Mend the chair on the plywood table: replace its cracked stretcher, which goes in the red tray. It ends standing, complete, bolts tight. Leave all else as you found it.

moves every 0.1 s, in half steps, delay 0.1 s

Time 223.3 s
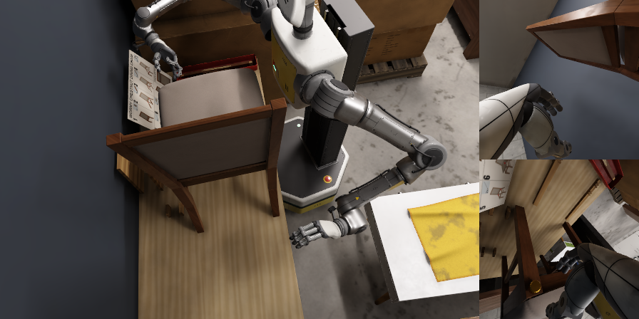C564 R392794500519501402569571513069t512508634i525593635m507594635r489543571e436766598 L518811320414526456530595498059t512487634i525411635m506411635r489411631e631785387

done
